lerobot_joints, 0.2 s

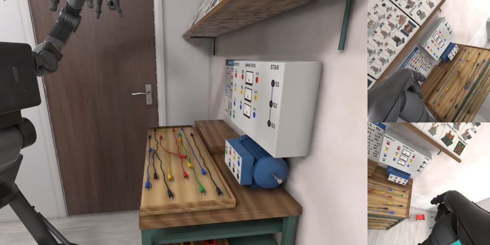R joints 126 18 -73 82 -93 107 -116, 433 -40 553, 0 0 -100, 100 0 0, 72, tips 15 -12 123, 15 106 124, 6 44 75, -10 40 66, -22 39 60. L joints 16 129 32 96 126 -91 24, 291 347 597, 0 1 -100, -100 0 0, 72, tips 15 12 123, 15 -106 124, 6 -44 75, -10 -40 66, -22 -39 60. Torso joints 369. Base. Camera 898 -582 418, -28 92 -28, 96 28 -1
{"right_j1.pos": 126.3, "right_j2.pos": 18.1, "right_j3.pos": -72.8, "right_j4.pos": 82.5, "right_j5.pos": -93.1, "right_j6.pos": 106.8, "right_j7.pos": -116.3, "right_grip.pos": 75, "right_thumb_x.pos": 15.1, "right_thumb_y.pos": -12.3, "right_thumb_z.pos": 123.0, "right_index_x.pos": 15.4, "right_index_y.pos": 105.5, "right_index_z.pos": 123.8, "right_middle_x.pos": 6.0, "right_middle_y.pos": 43.7, "right_middle_z.pos": 74.5, "right_ring_x.pos": -9.8, "right_ring_y.pos": 40.4, "right_ring_z.pos": 66.3, "right_little_x.pos": -21.7, "right_little_y.pos": 39.1, "right_little_z.pos": 60.0, "left_j1.pos": 15.5, "left_j2.pos": 129.1, "left_j3.pos": 32.2, "left_j4.pos": 96.3, "left_j5.pos": 125.5, "left_j6.pos": -90.6, "left_j7.pos": 24.3, "left_grip.pos": 75, "left_thumb_x.pos": 15.1, "left_thumb_y.pos": 12.3, "left_thumb_z.pos": 123.0, "left_index_x.pos": 15.4, "left_index_y.pos": -105.5, "left_index_z.pos": 123.8, "left_middle_x.pos": 6.1, "left_middle_y.pos": -43.7, "left_middle_z.pos": 74.6, "left_ring_x.pos": -9.8, "left_ring_y.pos": -40.4, "left_ring_z.pos": 66.2, "left_little_x.pos": -21.7, "left_little_y.pos": -39.1, "left_little_z.pos": 60.0, "t1.pos": 369.1, "forward.pos": 0.0, "left.pos": 0.0, "turn_left.pos": 0.0}

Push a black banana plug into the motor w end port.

{"right_j1.pos": 126.3, "right_j2.pos": 18.0, "right_j3.pos": -72.8, "right_j4.pos": 82.4, "right_j5.pos": -93.1, "right_j6.pos": 106.8, "right_j7.pos": -116.3, "right_grip.pos": 75, "right_thumb_x.pos": 14.9, "right_thumb_y.pos": -12.0, "right_thumb_z.pos": 123.1, "right_index_x.pos": 15.4, "right_index_y.pos": 105.6, "right_index_z.pos": 124.1, "right_middle_x.pos": 5.9, "right_middle_y.pos": 43.5, "right_middle_z.pos": 74.9, "right_ring_x.pos": -9.8, "right_ring_y.pos": 40.6, "right_ring_z.pos": 66.5, "right_little_x.pos": -21.4, "right_little_y.pos": 39.4, "right_little_z.pos": 60.4, "left_j1.pos": 17.5, "left_j2.pos": 123.2, "left_j3.pos": 28.3, "left_j4.pos": 99.5, "left_j5.pos": 118.7, "left_j6.pos": -90.2, "left_j7.pos": 20.1, "left_grip.pos": 75, "left_thumb_x.pos": 15.0, "left_thumb_y.pos": 12.0, "left_thumb_z.pos": 123.1, "left_index_x.pos": 15.4, "left_index_y.pos": -105.7, "left_index_z.pos": 124.1, "left_middle_x.pos": 6.0, "left_middle_y.pos": -43.7, "left_middle_z.pos": 75.0, "left_ring_x.pos": -9.8, "left_ring_y.pos": -40.5, "left_ring_z.pos": 66.5, "left_little_x.pos": -21.4, "left_little_y.pos": -39.4, "left_little_z.pos": 60.4, "t1.pos": 369.1, "forward.pos": 0.0, "left.pos": 0.0, "turn_left.pos": 0.0}
